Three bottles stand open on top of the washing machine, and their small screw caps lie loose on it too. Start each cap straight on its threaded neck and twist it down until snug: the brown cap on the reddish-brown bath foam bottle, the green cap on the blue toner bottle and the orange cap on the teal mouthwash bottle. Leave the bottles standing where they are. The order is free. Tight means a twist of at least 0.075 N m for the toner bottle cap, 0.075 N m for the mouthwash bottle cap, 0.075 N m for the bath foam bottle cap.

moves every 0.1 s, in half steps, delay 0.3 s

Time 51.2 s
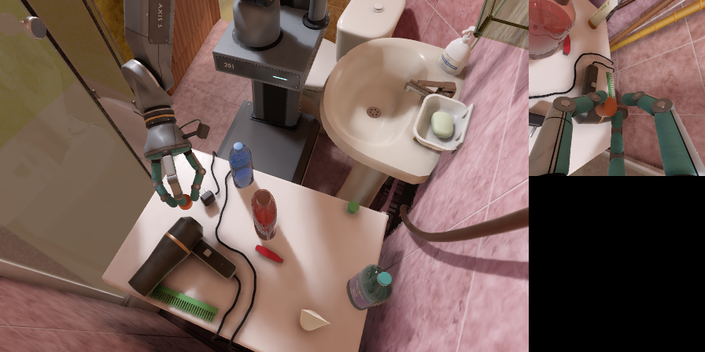C561 R457641314525550417424457451027t500475646i515508645m481511646e463549410

R639444453500458500500i502501500
R642450453499458499500m501498499
R644456450499460499500
R646464448499460499500t500504499i498499500m504496499
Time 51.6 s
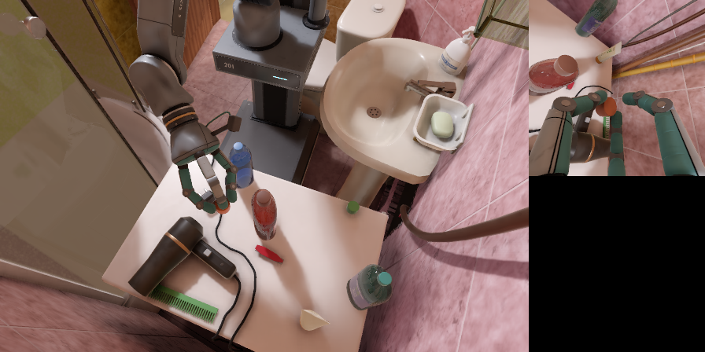C561 R481628306544550426439456434028t500475647i516509645m480511647e471546410

R647470447500460500500t500506498i495497498m507495497
R647476447500462500500t500507497i494496497m509494496
R647484447500464500500t500506498i496498498m507494497
R649490445500464500500t500504499i500500501m504494498
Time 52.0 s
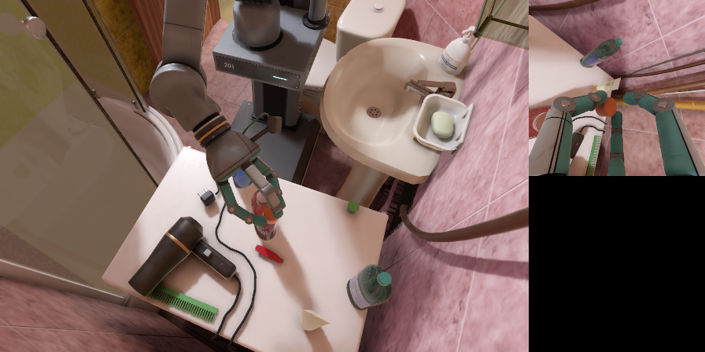C561 R504621298559550437454456422028t500476646i516509645m480511647e479548404

R647498444499466499500t500502500i503502502m501494499
R646506443499468499500m501495499
R636516447499474499500t500502499i503502501m501496499
R622522453499478499500m501497499
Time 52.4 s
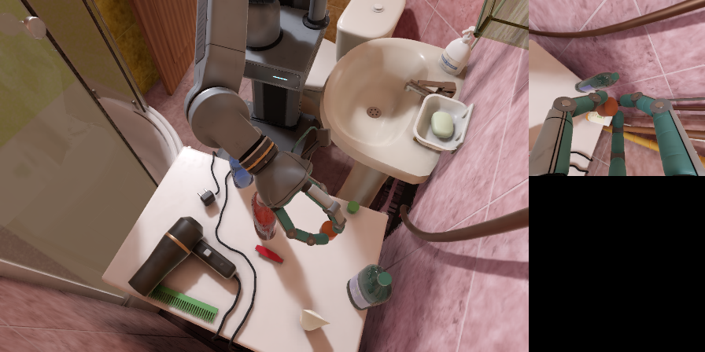C561 R528619289571551451471457415024t500476646i513507644m482512646e487557395

R597524462499484499500t500502499i502501501m501498500
R571522471499488499500i502501501
R543514483
R521508492
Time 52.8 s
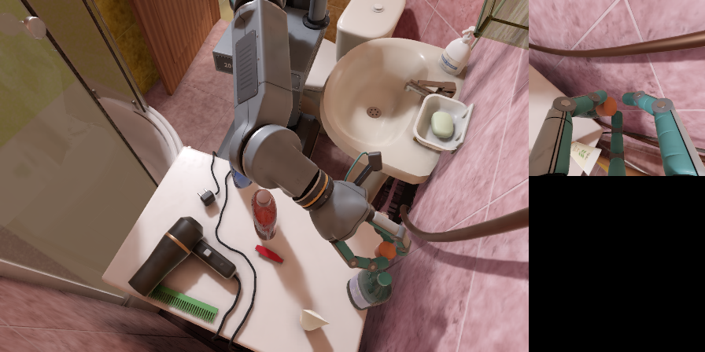C561 R550621281577550462484457411028t500475647i516509645m481512647e496573384

Rt500501500
hold
Rm501498499
hold
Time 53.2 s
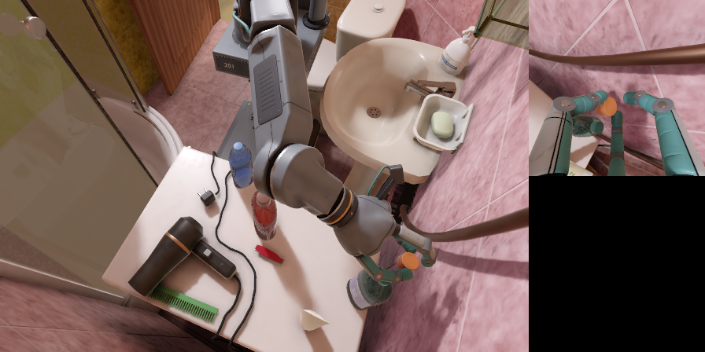C561 R557623278579550465488456411029t500475647i517510646m480512647e500584379

hold
hold
hold
R499498501
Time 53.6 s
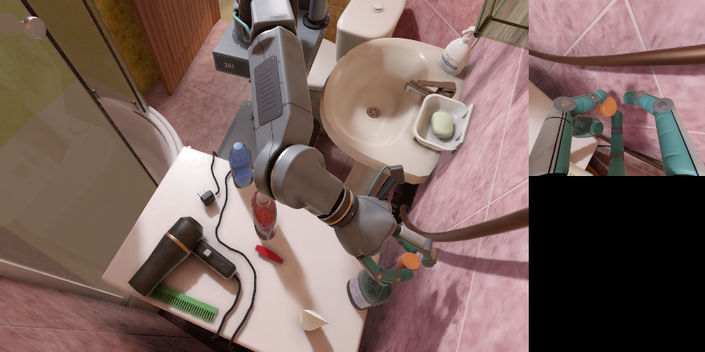C561 R557623278579550465488456411029t500475647i517510646m480512647e501584378

hold
hold
hold
hold
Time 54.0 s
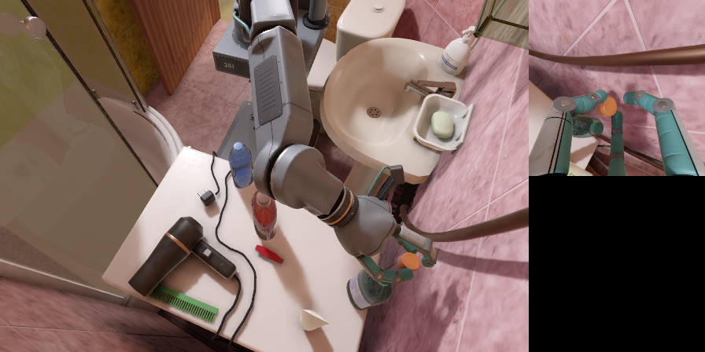C561 R557623278579550465488456411029t500475647i517510646m480512647e501584379

R494500497
R489500495
R481504488
R474506484
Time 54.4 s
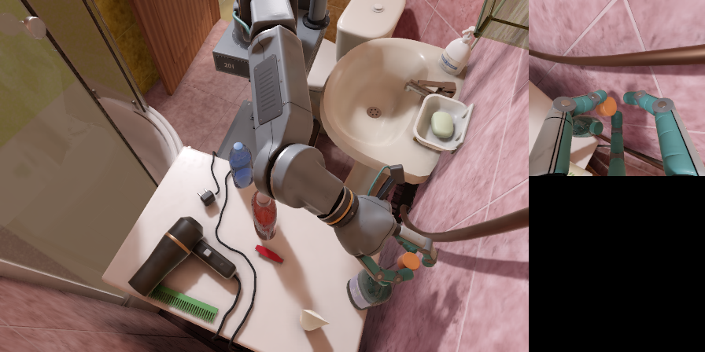C561 R557623278579550465488456411029t500475647i517510646m480512647e500584379

R470508480
R467512480
R473512482
R478514488
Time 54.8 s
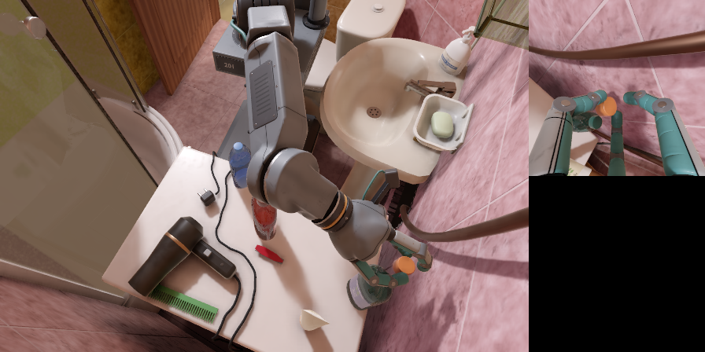C561 R555623277579550465488456411029t500475647i517510646m480512647e499587377

R486514492
R489514495
R494514497
R496514499
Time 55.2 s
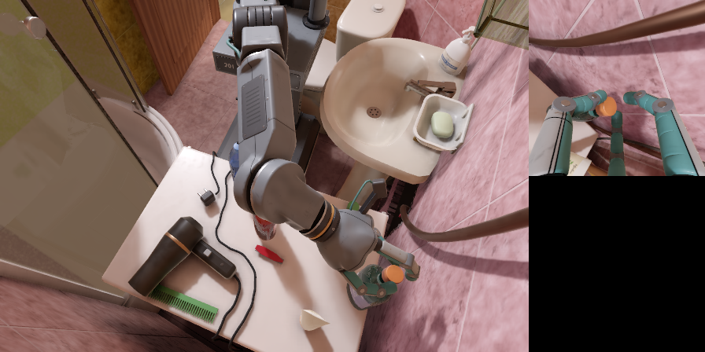C561 R550625273579550465488456411030t500475647i517510646m480512647e497595374

R500514500
R499518501
R499520501
R499522501
